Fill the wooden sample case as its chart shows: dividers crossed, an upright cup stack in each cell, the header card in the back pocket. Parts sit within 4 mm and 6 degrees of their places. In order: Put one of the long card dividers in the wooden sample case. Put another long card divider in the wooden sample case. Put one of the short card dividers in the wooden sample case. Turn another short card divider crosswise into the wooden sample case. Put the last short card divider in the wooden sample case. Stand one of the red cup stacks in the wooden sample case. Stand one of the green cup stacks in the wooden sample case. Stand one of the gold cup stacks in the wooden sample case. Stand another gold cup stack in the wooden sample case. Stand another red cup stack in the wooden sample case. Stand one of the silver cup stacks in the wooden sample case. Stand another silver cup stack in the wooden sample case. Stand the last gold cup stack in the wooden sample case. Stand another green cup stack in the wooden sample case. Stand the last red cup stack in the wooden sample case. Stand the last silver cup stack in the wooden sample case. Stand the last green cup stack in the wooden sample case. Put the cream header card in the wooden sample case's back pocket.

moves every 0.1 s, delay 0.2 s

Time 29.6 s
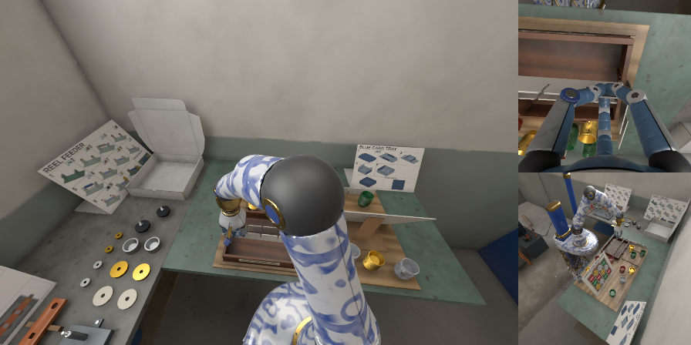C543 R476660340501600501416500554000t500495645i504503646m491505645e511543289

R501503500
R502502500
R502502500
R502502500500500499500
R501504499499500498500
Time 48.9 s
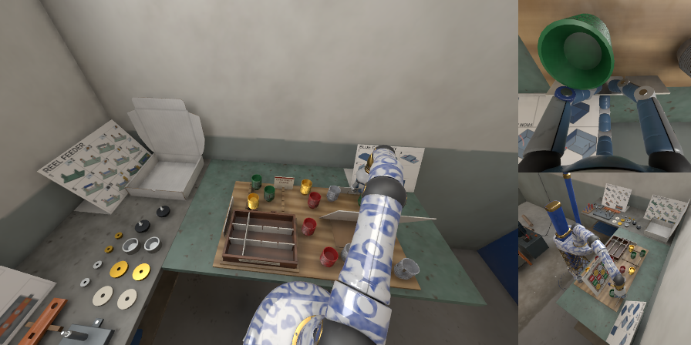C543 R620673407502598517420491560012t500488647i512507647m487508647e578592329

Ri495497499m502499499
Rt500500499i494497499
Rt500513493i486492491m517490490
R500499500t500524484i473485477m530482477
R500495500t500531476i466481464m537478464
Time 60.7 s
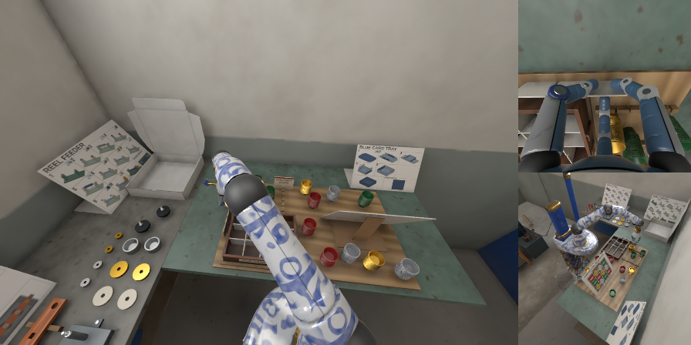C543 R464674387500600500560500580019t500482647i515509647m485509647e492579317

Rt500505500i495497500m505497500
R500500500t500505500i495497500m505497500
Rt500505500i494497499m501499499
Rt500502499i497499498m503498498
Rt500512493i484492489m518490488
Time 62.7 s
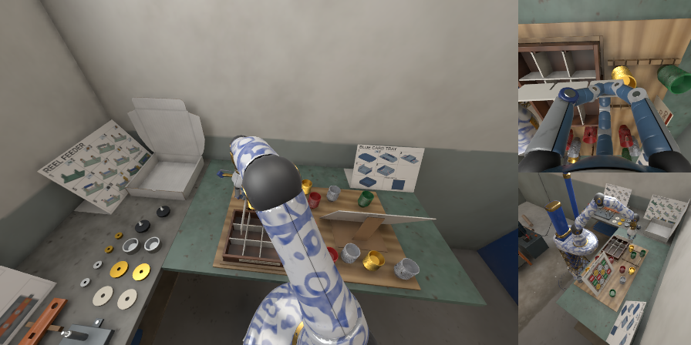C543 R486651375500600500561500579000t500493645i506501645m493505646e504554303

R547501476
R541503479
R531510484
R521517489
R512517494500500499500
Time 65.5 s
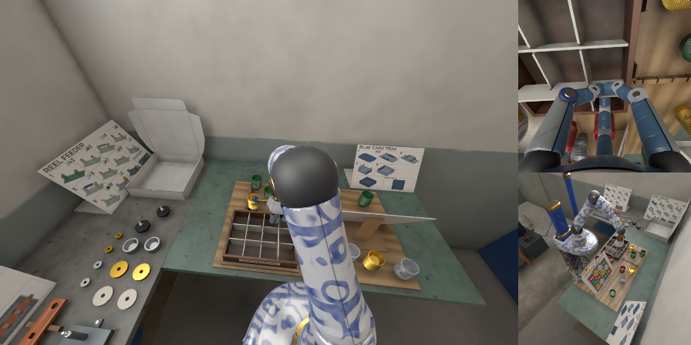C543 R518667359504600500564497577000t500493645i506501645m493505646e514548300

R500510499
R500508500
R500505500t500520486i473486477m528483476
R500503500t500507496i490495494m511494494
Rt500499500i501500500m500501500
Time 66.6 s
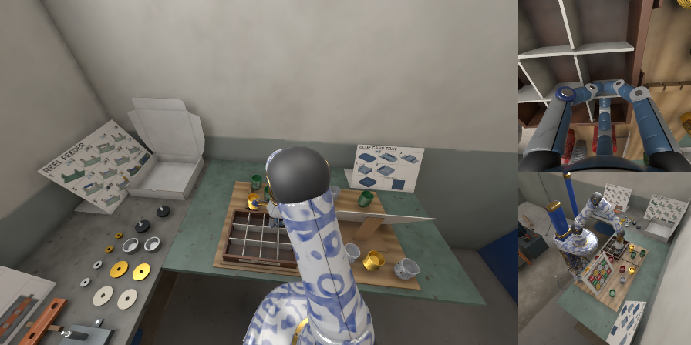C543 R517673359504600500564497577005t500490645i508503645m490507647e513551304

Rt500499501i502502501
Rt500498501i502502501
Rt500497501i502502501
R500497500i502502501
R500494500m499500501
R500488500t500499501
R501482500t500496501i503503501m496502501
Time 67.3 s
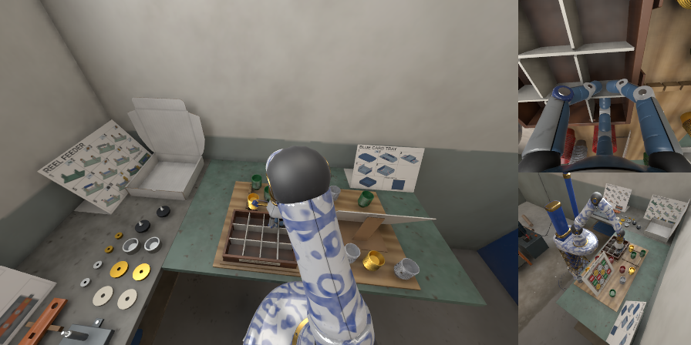C543 R517673359504600500564497577011t500486646i512506645m488507646e513550303

R502475500t500491501i508505501m492504500
R504471499500499500500t500486500i512507500m488507499
R508472498500496500500t500483500i515509500m485508500
R514476498499494500500t500483500i516509500m484509500
R522483497499491501500t500488500
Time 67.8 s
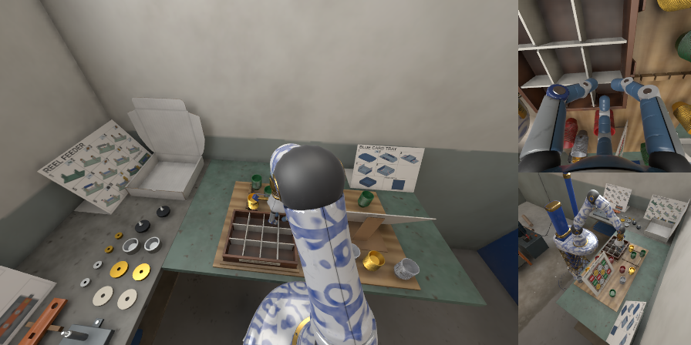C543 R519661359504600501563497578034t500474647i521512646m479512646e517545296

R527489496499488501500
R534495494499485501500
R539498493499484501500i501501500
R539500494499484501500
R535500494500485501500
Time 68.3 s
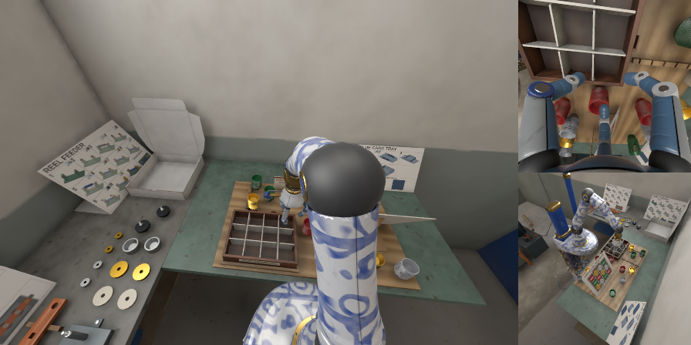C543 R530654357503600500548499588064t500460647i535520647m465520647e524541293

R528500495500488501500
R522500496500491501500
R515500498499494500500
R509500499499496500500
R505500499500498500500
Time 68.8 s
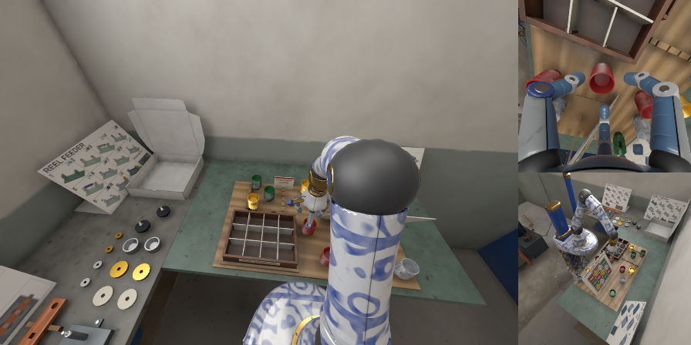C543 R547654354500600500524500597065t500459647i535520647m465520647e532540293

hold
R500499500
hold
hold
hold
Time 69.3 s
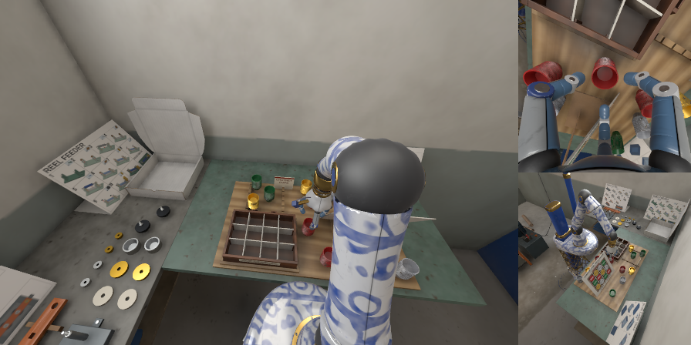C543 R549654354500600500522500598065t500459647i535520647m465520647e533540293

R500503500
R500507500
R499514500
R499519500
R500522500
R500521500
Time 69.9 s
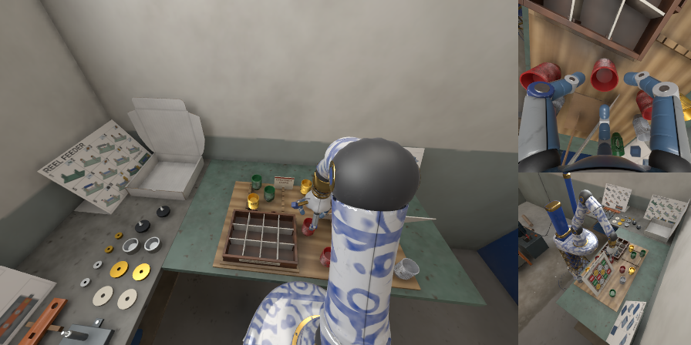C543 R549658354500600500522500598065t500459647i535520647m465520647e533542296

R500515500
R500509500t500503500i498498500m502499500
R500504499t500509500i493496500m507496500
R500502499t500503500i498499500m501499500
R500501500t500506498i492496498m508495498
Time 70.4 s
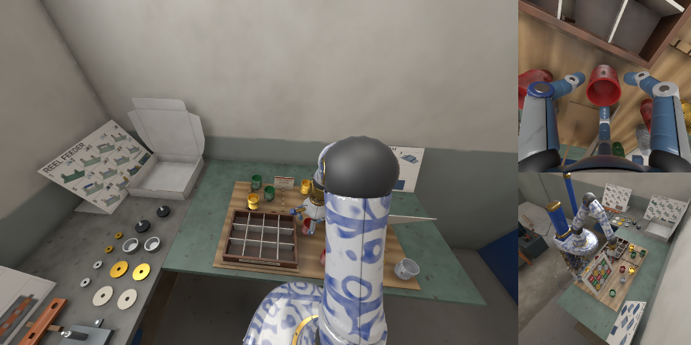C543 R549666354500600500522500598064t500460647i535520647m466520647e532544301

Rt500512496i484491495m516491495
Rt500518494i477487491m523487491
Rt500516495
R500498500
R500493500
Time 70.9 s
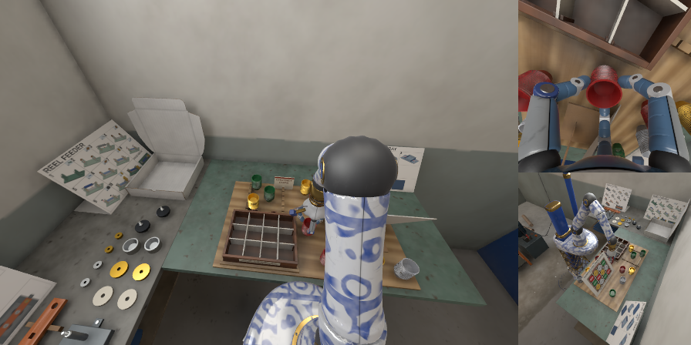C543 R549667354500600500522500598045t500469646i526515645m474515645e532545301

R500486500e496496491
R499474500
R495465500
R487466501
R475474504
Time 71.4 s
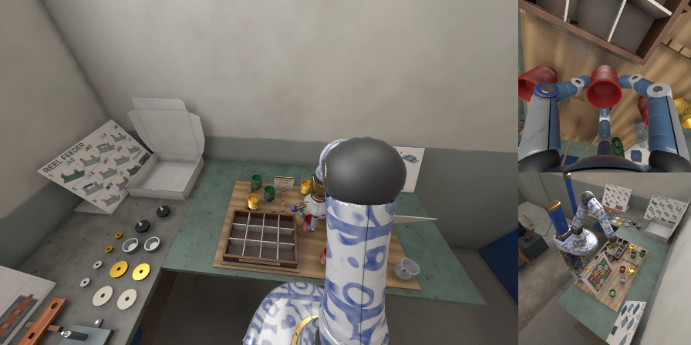C543 R549659354500600500522500598045t500469646i526515645m474515645e532542297

R460485506
R448493508
R438498509
R431500510
R428500510
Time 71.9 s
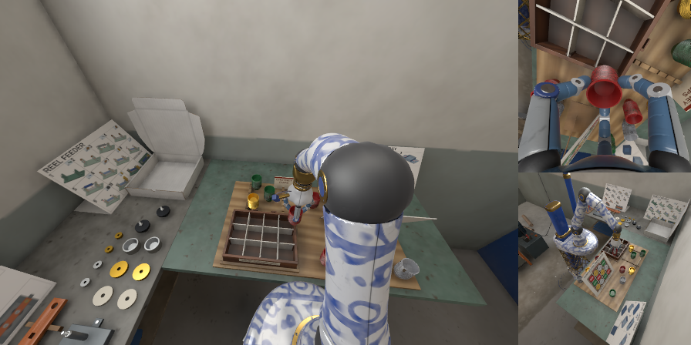C543 R530649357500600500522500598045t500469646i526515645m474515645e528540290

R429500510
R433500510
R437500509
R449500507
R462502506
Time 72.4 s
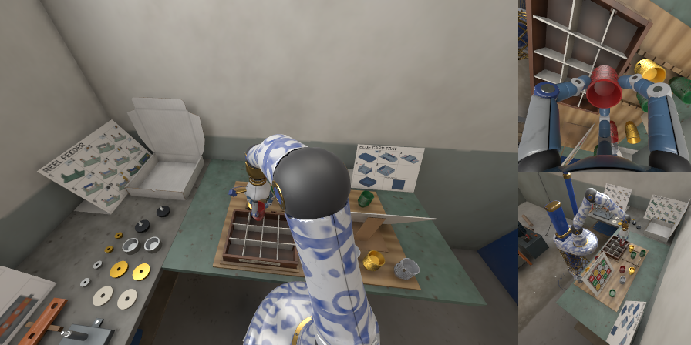C543 R490649362500600500522500598045t500469646i526515645m474515645e512546295

R477505503e486508504
R488508502
R496506501
hold
hold
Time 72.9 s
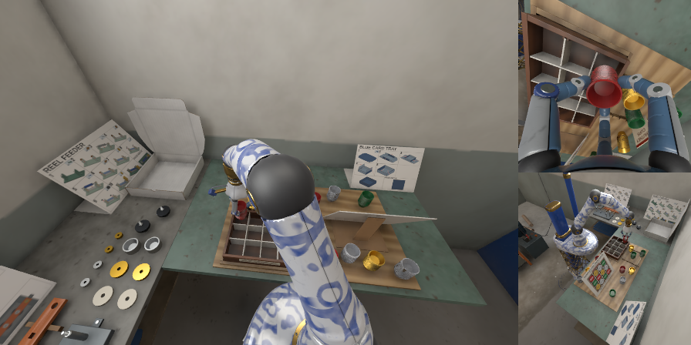C543 R479652364500600500522500598045t500469646i526515645m474515645e506550297

hold
hold
R500502500
R500505500m518488492
R500509500
R500514500
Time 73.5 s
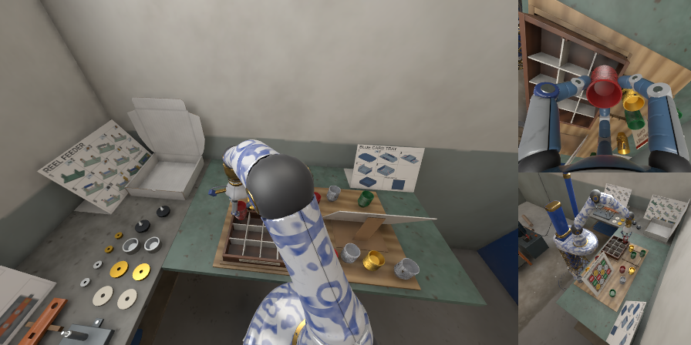C543 R478652364500600500522500598045t500469646i526515645m474515645e506550298

R500518500
R500521500500500501500
R500520500
R500516500
R500510500
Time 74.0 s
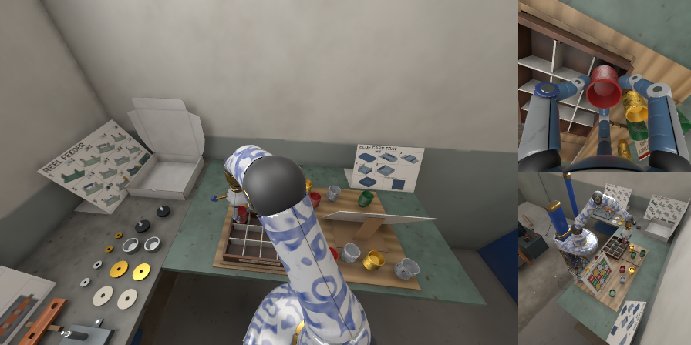C543 R479661364499600500522501598045t500469646i526515645m473515645e504553301

R500506500t500512496i486491494m515492494
R500503500t500504499i495497499m505497499
Rt500499500i501500500m499500500
R500500500t500499500i501501500m499500500
Rt500499500i501501500m499501500
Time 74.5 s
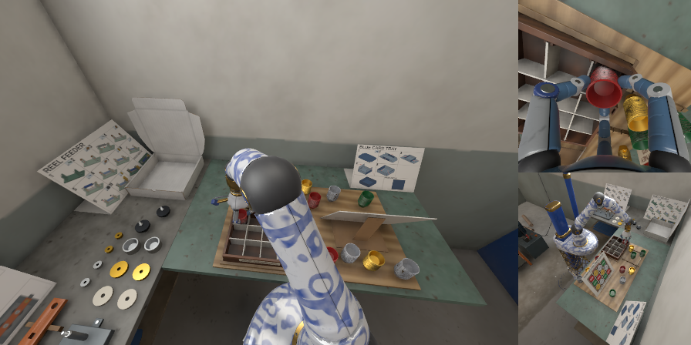C543 R478665364499600500522501598047t500468646i527516646m472515646e503555303

Rt500498500i501501500m498501500
Rt500497500i502501500m498501500
hold
Rt500499500i502501500m498501500
R500499500t500499500i502501500m498501500
R500494500i502501500
R501486500m499501501
R503475502
R506469506t500496501i504502501m497502501
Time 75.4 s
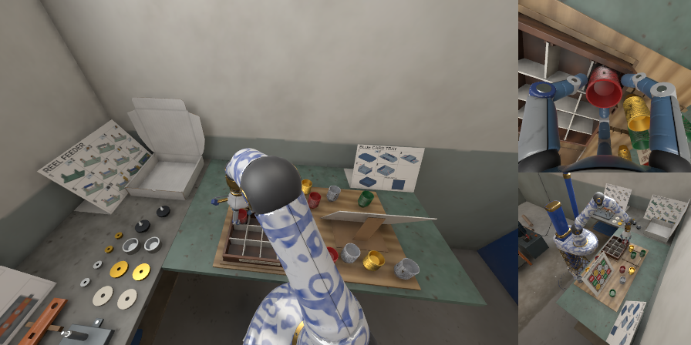C543 R478665364499600500522500598057t500463646i531518646m468518646e503554302

R513474515m497502500
R522484525
R533493538500500499500t500499500
R541498546
R544500550
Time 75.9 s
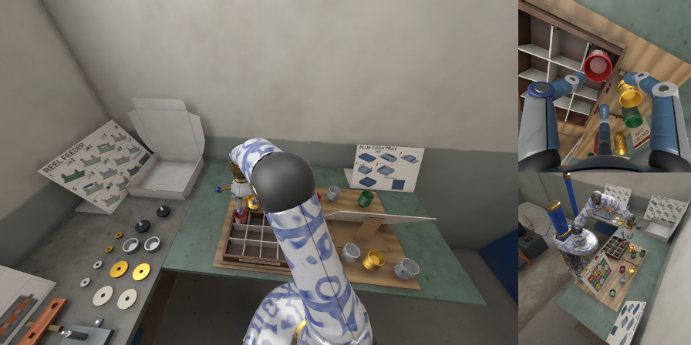C543 R485652372499600500522500598065t500459647i535520647m465520647e509553305

R544500549
R537501541
R528502531
R517505519
R509508510
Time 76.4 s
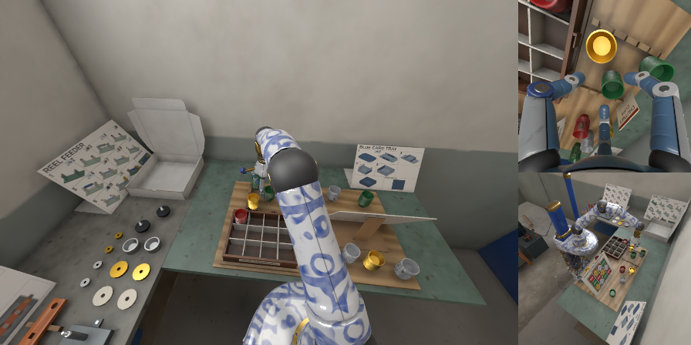C543 R506652396499600499522501598065t500459647i535520647m465520647e516564320

R503506504
hold
hold
hold
hold
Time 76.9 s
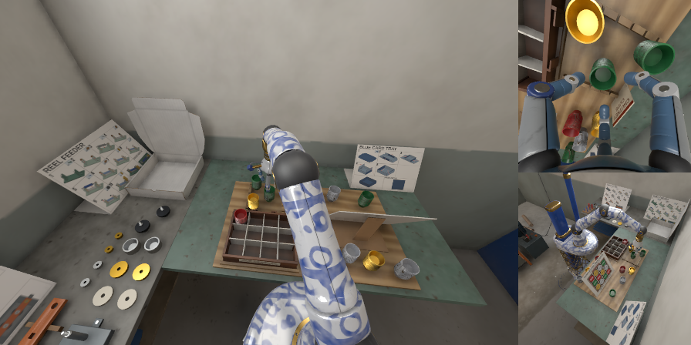C543 R510655400499600500522500598065t500459647i535520647m465520647e517567323

R500503499
R500507499
R501513499
R501519499500500499500
R501522498
